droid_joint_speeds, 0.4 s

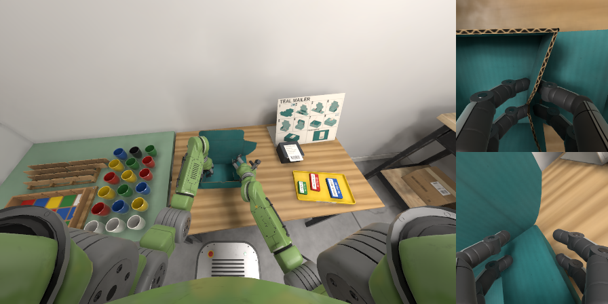R joints -23 -40 52 77 138 41 -28, 541 -85 96, 86 4 -50, -26 -82 -51, 54, tips 19 -35 146, 18 35 147, -18 40 147, -18 -35 147. L joints -10 -1 34 69 135 127 55, 503 126 38, 1 0 -100, 0 100 0, 0, tips 19 5 144, 18 -9 146, -18 -6 143, -18 8 143. Torso joints 763. Base. Head 0 54. Camera 102 -1 799, 58 0 -81, 0 -100 0

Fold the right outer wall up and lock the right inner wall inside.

[-0.02, 0.02, -0.01, -0.01, -0.05, 0.03, 0.02, 0.57, 0.000, 0.000, 0.000, 0.000, 0.000, 0.000, 0.000, -0.011, -0.002, 0.000, 0.000, 0.000, 0.11, -0.03, 0.02, 0.03, -0.01, 0.00, -0.06, 1.00, 0.000, 0.000, 0.000, 0.000, 0.000, 0.000, 0.000, 0.000, 0.000, 0.000, 0.000, 0.000, 0.000, 0.000, 0.000, 0.000, 0.00, 0.00]
